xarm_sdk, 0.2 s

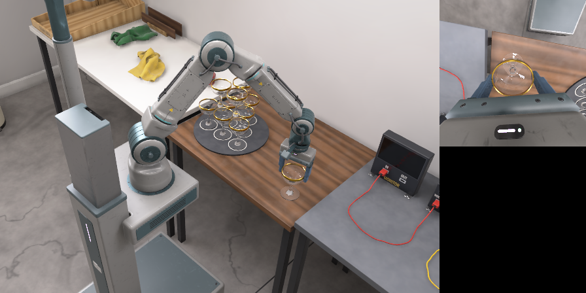R 406 -354 148, 0 0 -100, -20 98 0, 83. Base. Camera -602 -916 1220, 56 51 -65, 69 -73 3
arm.set_servo_cartesian([405.9, -353.8, 147.5, -180.0, 0.2, -168.7])
arm.set_gripper_position(642)
base.move(0.0, 0.0, 0.0)

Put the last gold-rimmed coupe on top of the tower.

arm.set_servo_cartesian([423.5, -321.2, 178.4, -180.0, 0.2, -168.7])
arm.set_gripper_position(563)
